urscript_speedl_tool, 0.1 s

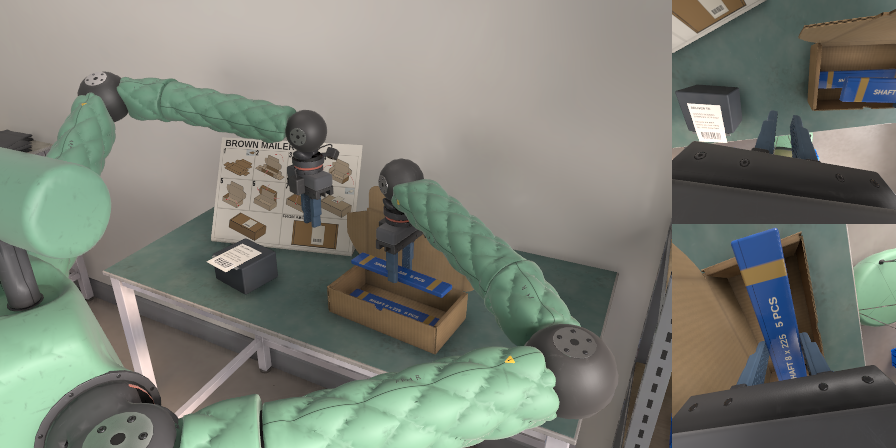R 112 639 1020, 0 100 0, -64 0 -77, 44. L -76 569 1141, 0 100 0, 62 0 -78, 20. Camera 770, -2 45 89, 100 4 0

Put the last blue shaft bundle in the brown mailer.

speedl(in_tool([-0.042, -0.012, 0.052, -0.01, 0.02, -0.12]), a=5) # right
rq_move(177) # right
speedl(in_tool([-0.023, -0.109, -0.049, 0.03, 0.01, -0.66]), a=5) # left
rq_move(209) # left
